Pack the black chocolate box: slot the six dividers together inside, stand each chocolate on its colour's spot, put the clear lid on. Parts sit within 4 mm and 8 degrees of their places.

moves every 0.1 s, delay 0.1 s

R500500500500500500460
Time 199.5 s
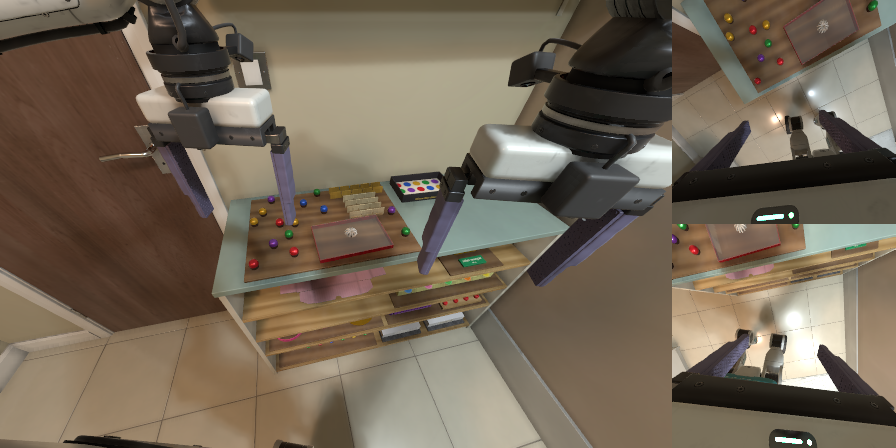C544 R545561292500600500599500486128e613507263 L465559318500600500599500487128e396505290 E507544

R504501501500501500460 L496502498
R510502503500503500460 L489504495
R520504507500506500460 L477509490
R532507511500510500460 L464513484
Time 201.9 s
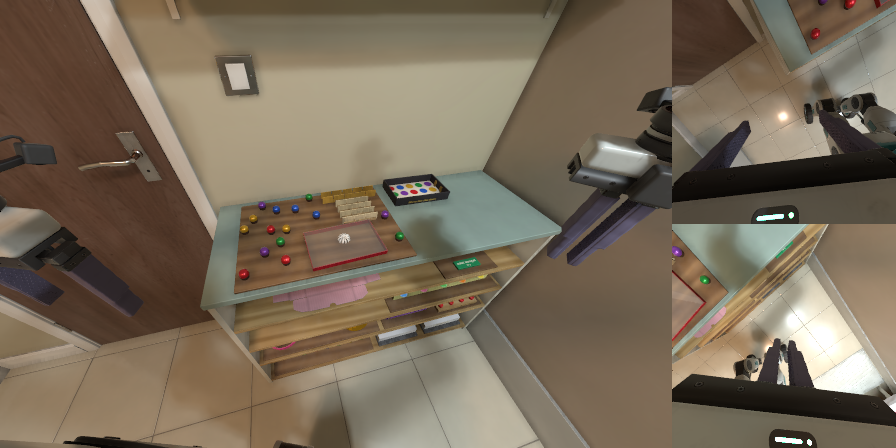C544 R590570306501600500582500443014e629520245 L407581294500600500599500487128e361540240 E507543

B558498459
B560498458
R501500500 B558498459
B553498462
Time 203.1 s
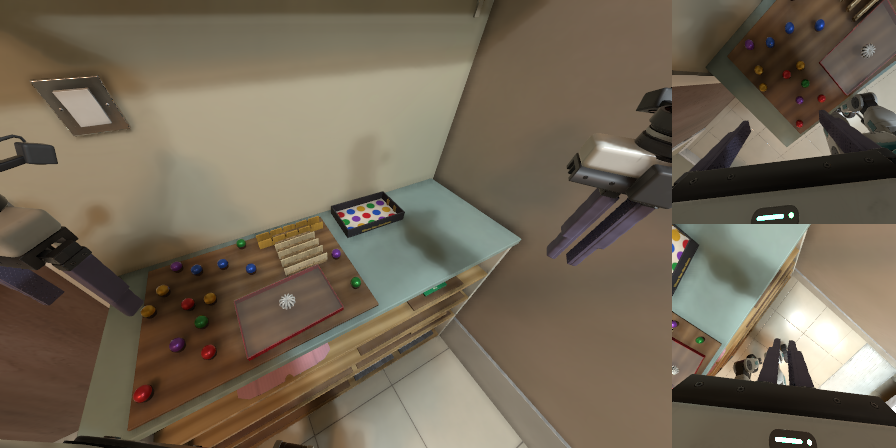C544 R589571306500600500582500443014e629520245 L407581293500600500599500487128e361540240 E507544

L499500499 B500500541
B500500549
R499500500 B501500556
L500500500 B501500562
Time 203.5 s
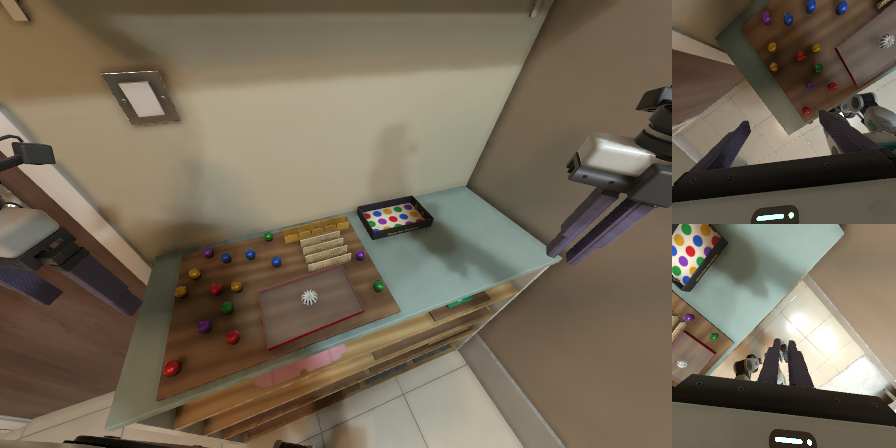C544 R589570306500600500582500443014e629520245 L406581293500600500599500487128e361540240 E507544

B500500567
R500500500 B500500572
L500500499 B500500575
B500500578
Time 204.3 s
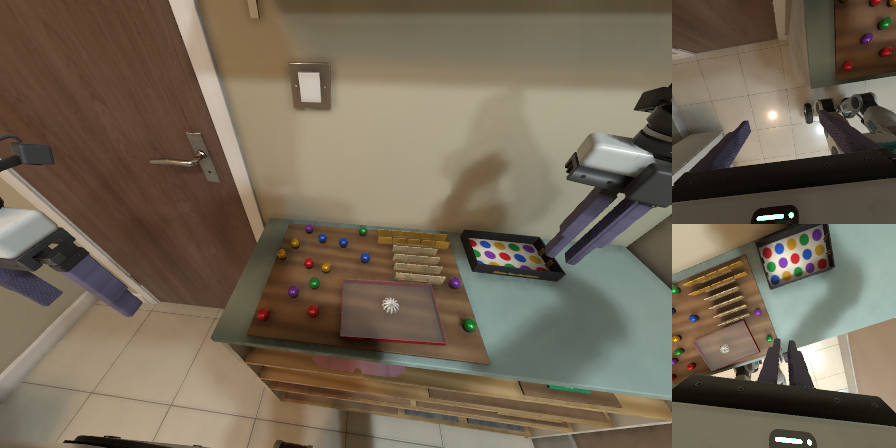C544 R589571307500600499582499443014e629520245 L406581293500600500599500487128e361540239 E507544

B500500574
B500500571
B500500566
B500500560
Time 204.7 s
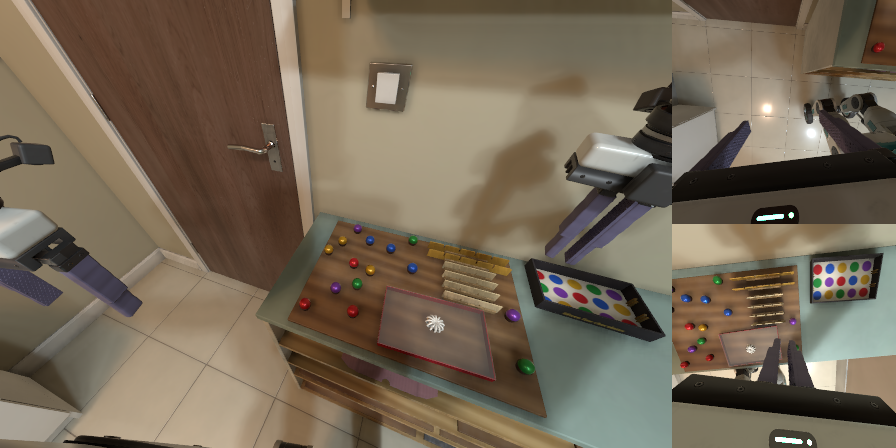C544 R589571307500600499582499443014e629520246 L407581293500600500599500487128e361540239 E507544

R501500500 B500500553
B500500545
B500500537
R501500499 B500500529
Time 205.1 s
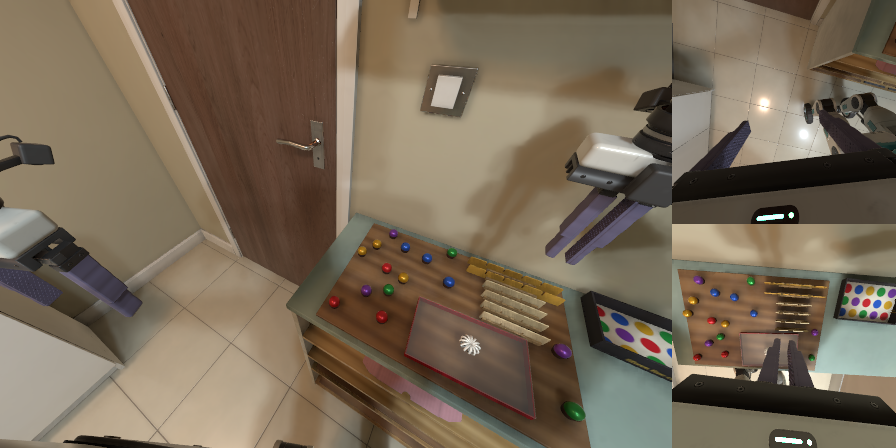C544 R589571307500600499582499443014e629520245 L407581293500600500599500487128e361540239 E507544

L500500501 B500500520
B500500511
L501500501
hold
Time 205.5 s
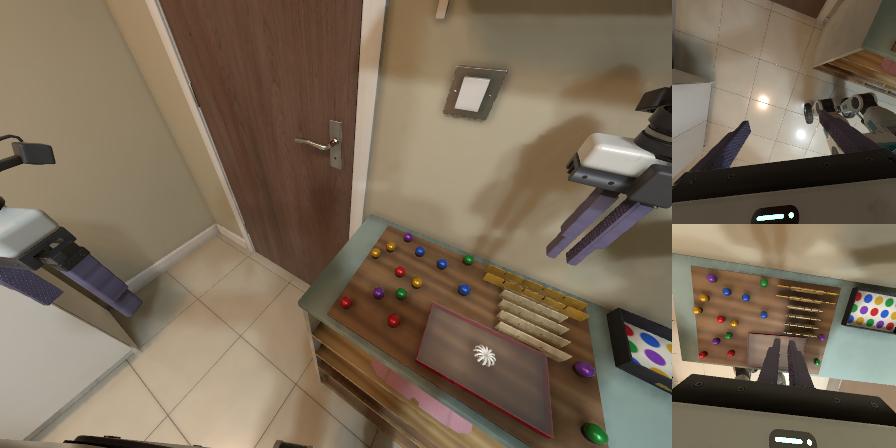C544 R589571306500600500582499443014e629520245 L407581293500600500599500487128e361540240 E507544

hold
hold
E499499
E484492
E456479
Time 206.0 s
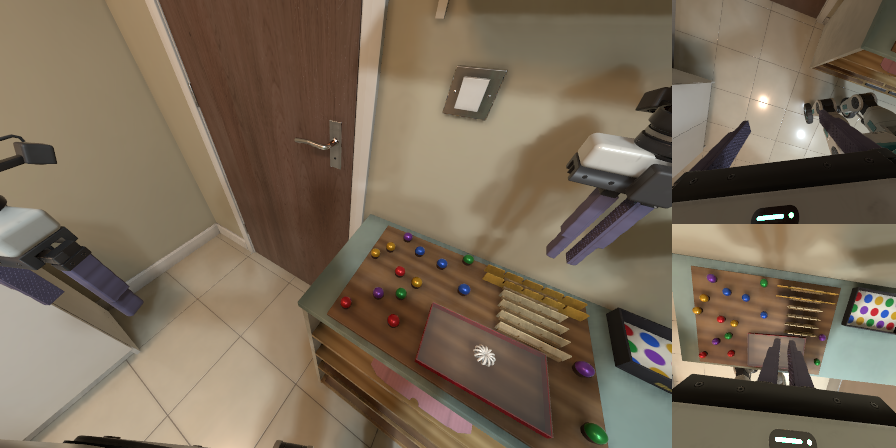C544 R589571307500600500583500444014e629521246 L406581293500600500599500487128e361540239 E507543

E425464
E407456
E410457
E434468
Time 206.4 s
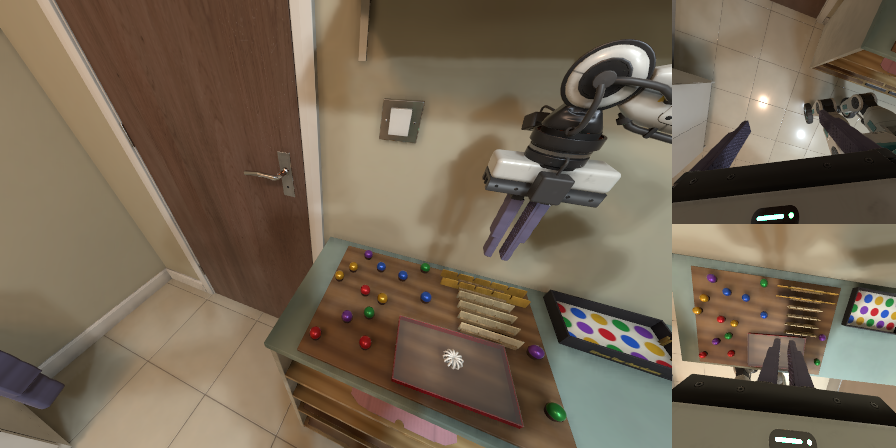C535 R561574329500600500596500472014e618524283 L392584260500600500598500518128e365543195 E489535

hold
hold
hold
hold
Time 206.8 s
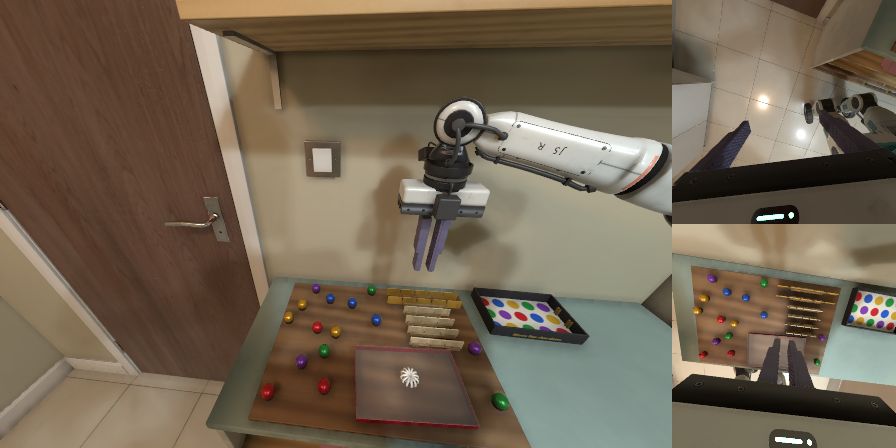C530 R543575338500600500599500489014e607525302 L388586241500600500594500535128e373545172 E479530

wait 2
R500501501500501500500
R502504503500505500500
R505509506500511501500
R508517512500519502500
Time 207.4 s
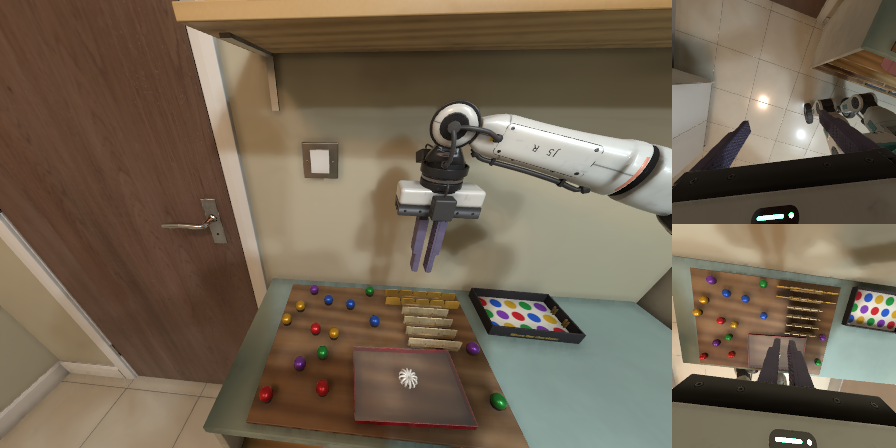C530 R544577339500600500599500483014e607526302 L388586240500600500594500535128e373545172 E479530

R510524517501527502500
R513528520501531502500
R513528520501532502500
R513528520502533502500
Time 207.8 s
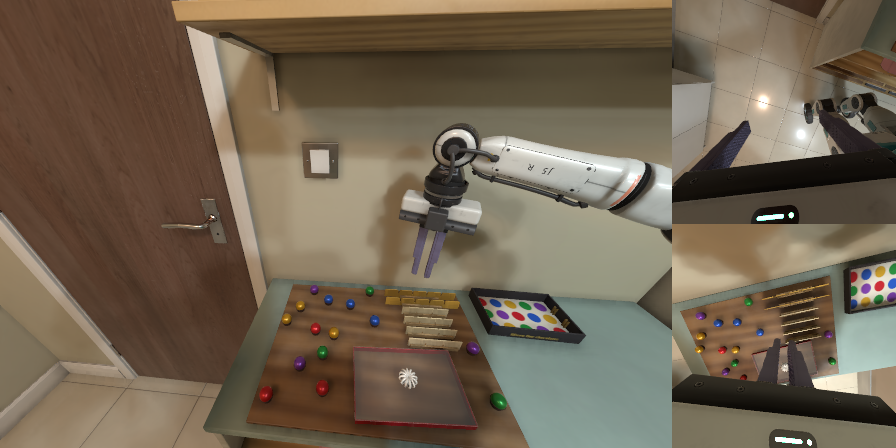C530 R549587346497600501583503445014e610531301 L388586240500600500594500535128e373545172 E479530

R513528521502533501500
R514528521502533501500e502505499
R514528521503533501500e502505499
R514528521503532501500e501507500
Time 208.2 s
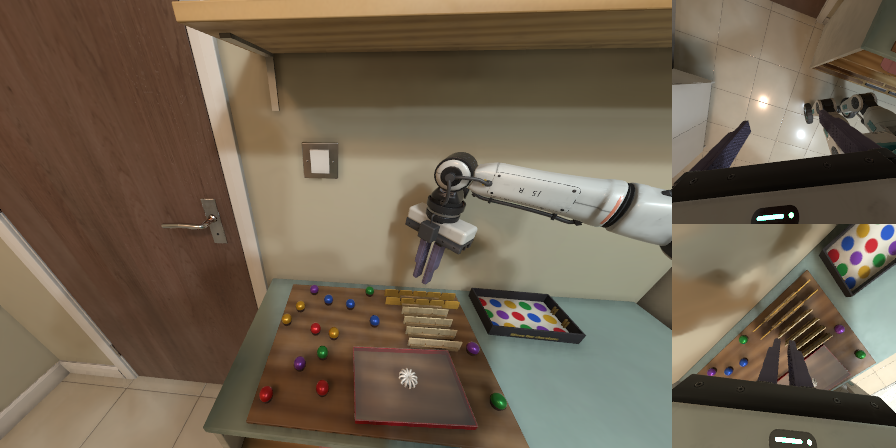C530 R555600355497600505546506411014e611534300 L388586240500600500594500535128e373545172 E479530

R514529520503532501500e498508503
R513528519503531500500e497505503
R511528516502527500500
R506524510502516500500
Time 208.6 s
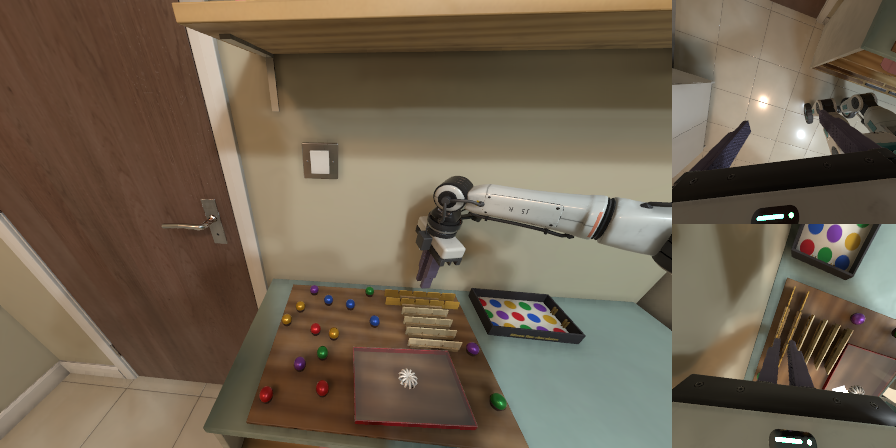C530 R561613364500600509500509400014e609537302 L388586240500600500594500535128e373545172 E479530

R503519504501505500500
R501510501
R500503500
hold
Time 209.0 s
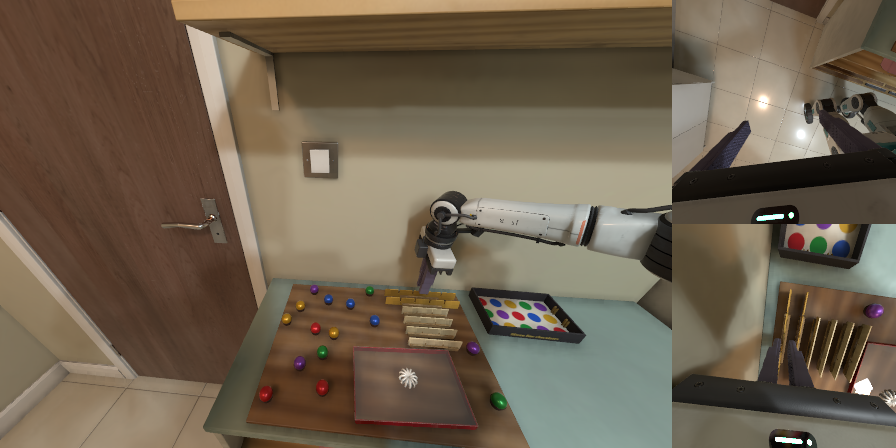C530 R562619366501599510491510401014e609538303 L388586240500600500594500535128e373545172 E479530

hold
R499504501
R499509501
R499511501500501500500
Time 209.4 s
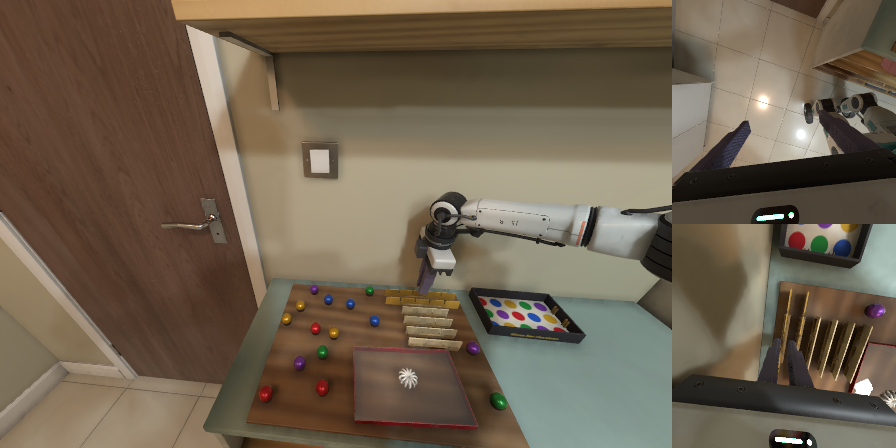C530 R562621366501599510491510401014e608539303 L388586240500600500594500535128e373545172 E479530

R500510501
R500506501
hold
hold
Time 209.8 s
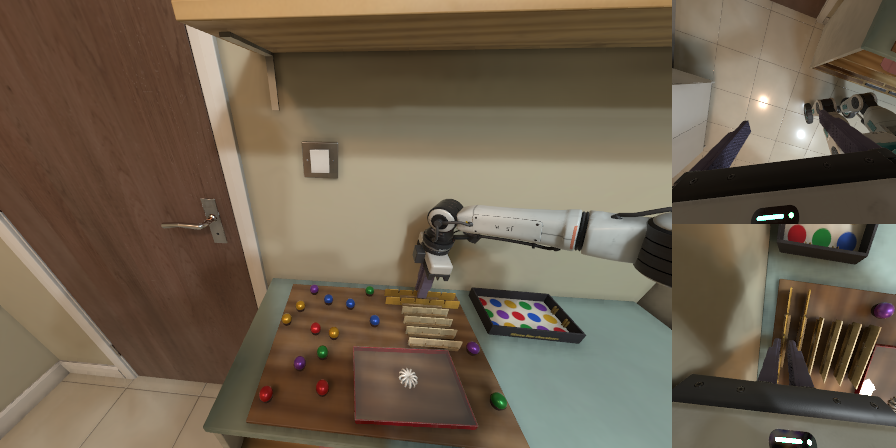C530 R562624366501599510490510401014e608540303 L388586240500600500594500535128e373545172 E479530

hold
R500500500500500500495
hold
R500500500500500500495
hold
R500500500500500500497
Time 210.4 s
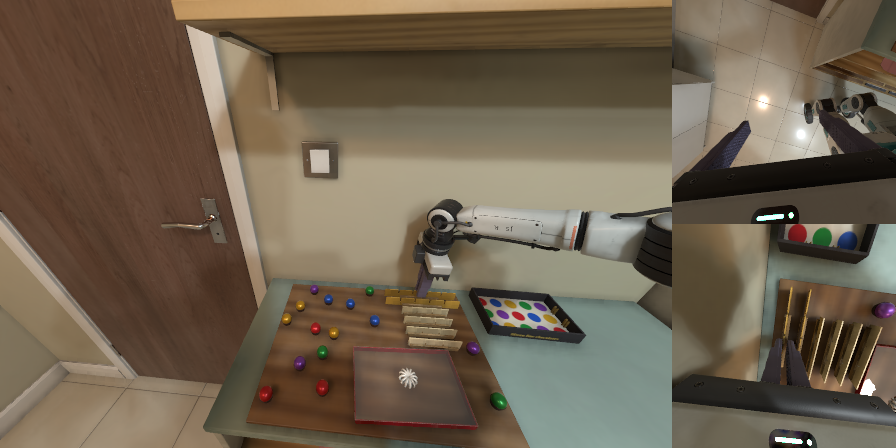C530 R562624366501599510490510401009e608540303 L388586240500600500594500535128e373545172 E479530

hold
R500500499500500500497
hold
hold
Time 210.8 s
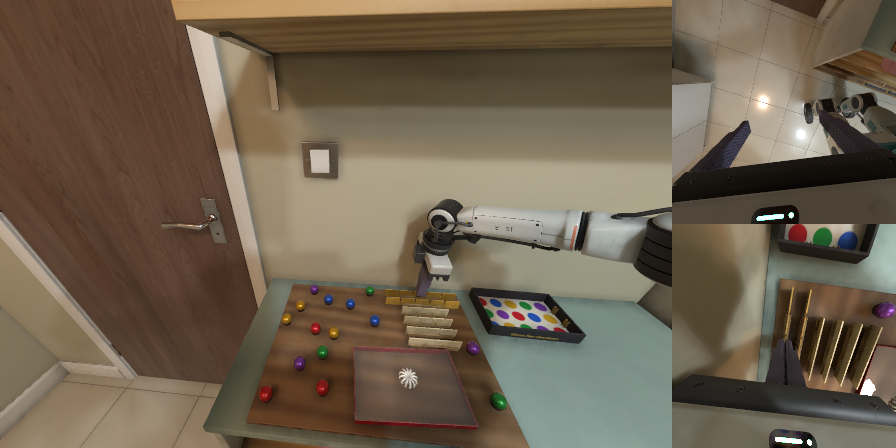C530 R561624366501599511490511401001e608540303 L388586240500600500594500535128e373545172 E479530

hold
R500497499
R500490499
R500477498
R503465496
R515467494
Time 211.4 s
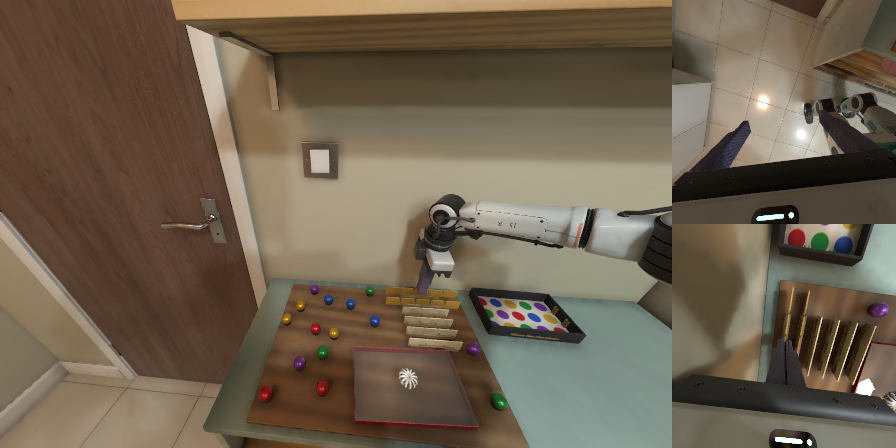C530 R562617366501599511490511401001e610538302 L388586240500600500594500535128e373545172 E479530

R533481494499500500500
R545493494498500500500
R550498494498501500500
R550500493498501500500
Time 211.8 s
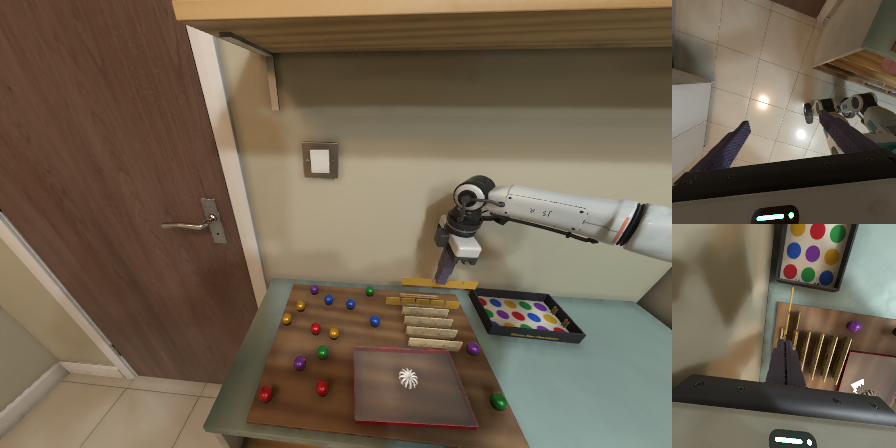C530 R577610363501600509490509401001e618538292 L388586240500600500594500535128e373545172 E479530

R550500493498501500500
R549500494498501500500
R549500494
R549501494498501499500
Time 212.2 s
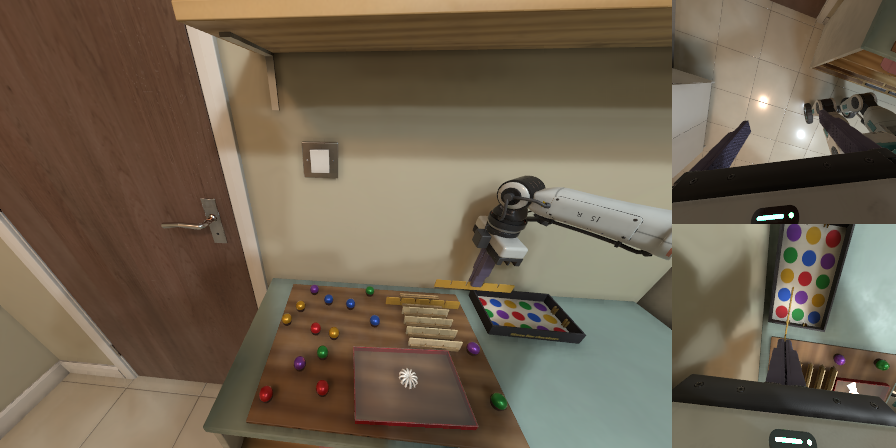C530 R599609360500600506488506401001e624540283 L388586240500600500594500535128e373545172 E479530

R549501494
R547503494499501500500
R543508494499501500500
R531513496
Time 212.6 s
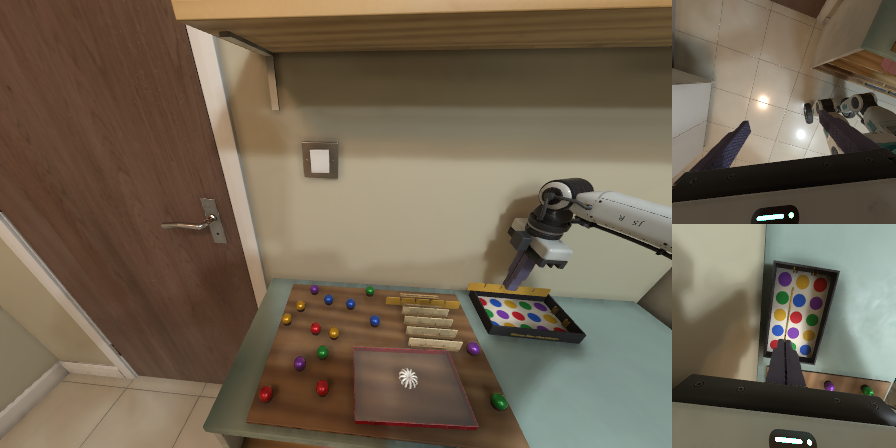C530 R620611357500600504487504401001e627542279 L388586240500600500594500535128e373545172 E479530

R515515498499500499500
R504512500
hold
hold
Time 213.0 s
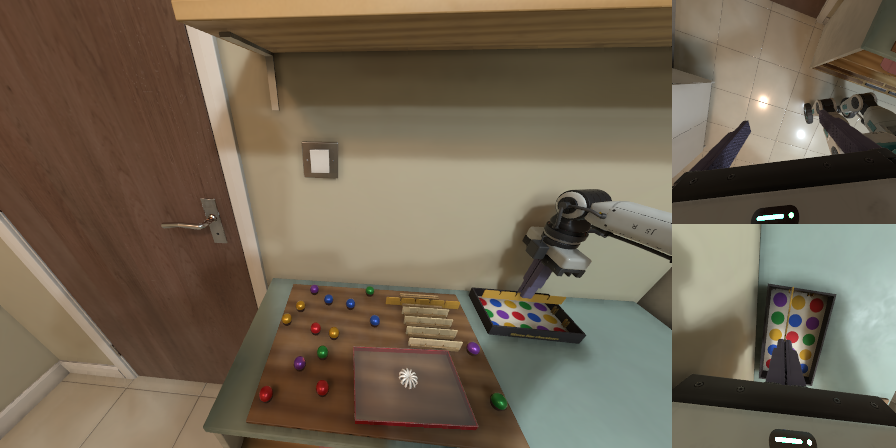C530 R626616356500600503487503401001e627542279 L388586240500600500594500535128e373545172 E479530

hold
R500501500
R499504500
R499505500
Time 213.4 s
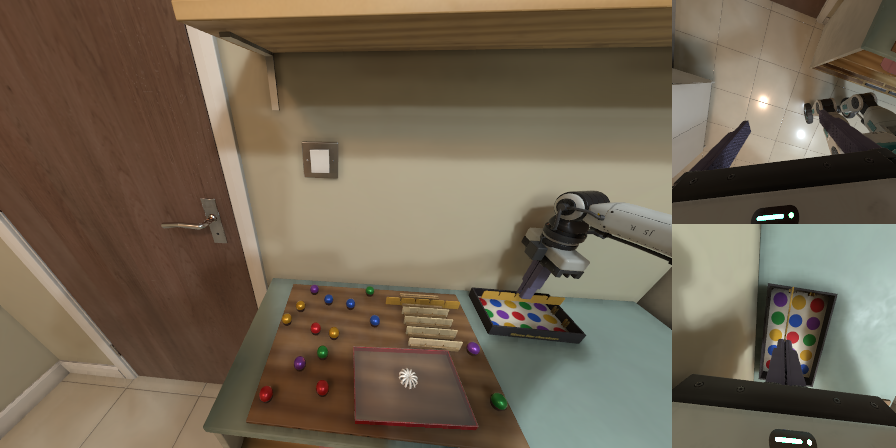C530 R626617356501600503487503401001e627542279 L388586240500600500594500535128e373545172 E479530

R499505501
R500505501
R500506500
R500506500
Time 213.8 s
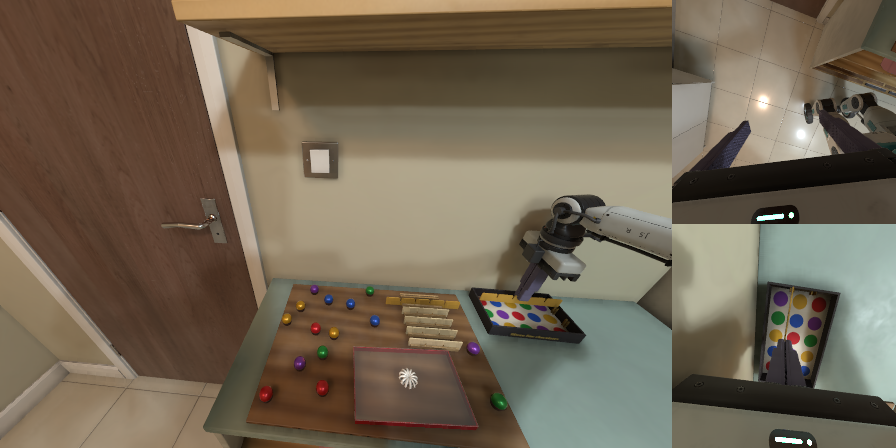C530 R626619356501600503487503401001e627542279 L388586240500600500594500535128e373545172 E479530

R500505500
R500505500
R501505500
R501505500
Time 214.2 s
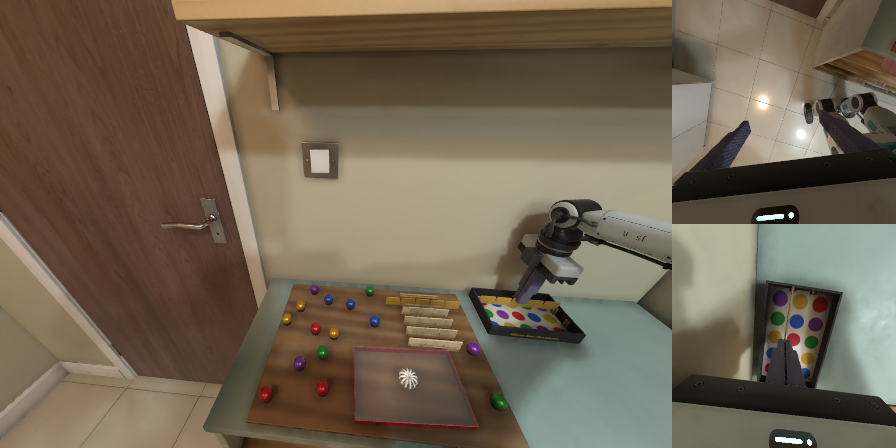C530 R626621356501600503487503401001e626542280 L388586240500600500594500535128e373545172 E479530

R500505500
R500505500
R500505500
R500505501
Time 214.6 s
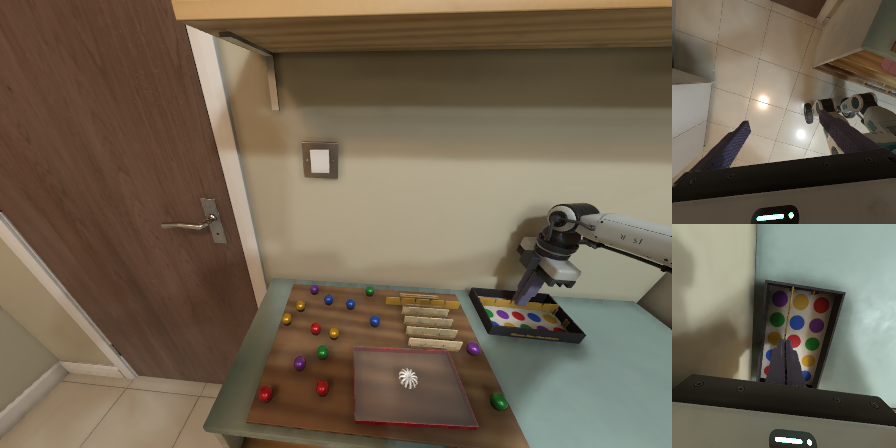C530 R626624356501600503487503401001e626543280 L388586240500600500594500535128e373545172 E479530

R500505501
R500504500
hold
hold
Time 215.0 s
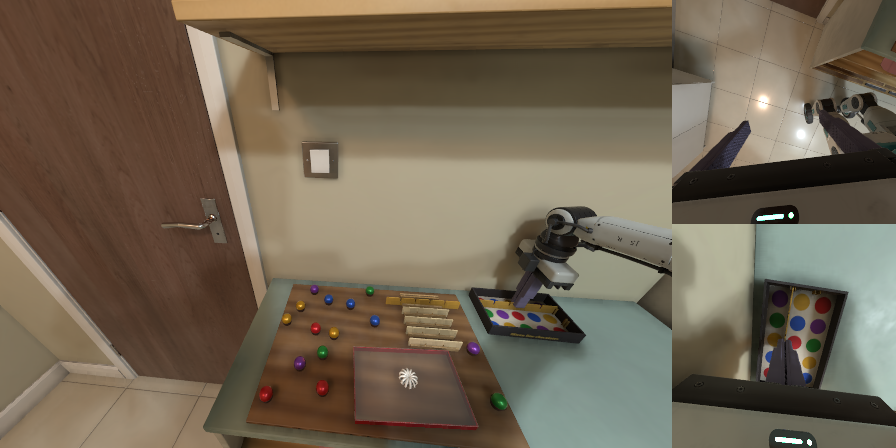C530 R626625356501600503487503401001e626543281 L388586240500600500594500535128e373545172 E479530

R500501500500500500513
hold
hold
hold
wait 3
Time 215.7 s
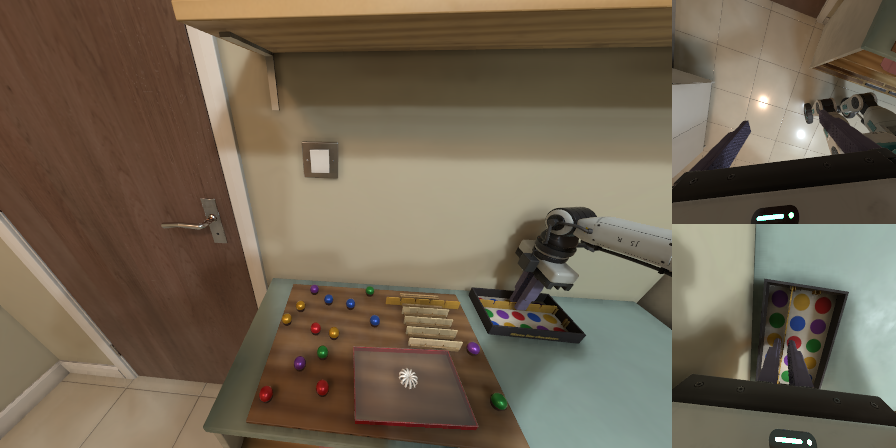C530 R626625356501600503487503401014e626543280 L388586240500600500594500535128e373545172 E479530

hold
R500491500
R498482500
R488473500
R476469501
